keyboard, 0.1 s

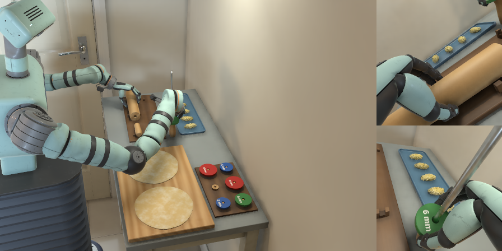R -32 896 1371, -29 93 22, 60 0 80, 51, tips 13 5 105, 18 68 105, 4 69 105. L -217 943 1565, 35 92 -19, -93 31 -21, 39, tips 13 -13 104, 18 -64 105, 3 -65 105. Base. Camera 979, 2 56 83, 100 -3 0

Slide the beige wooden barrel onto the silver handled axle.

R> x15 L> r12 x15
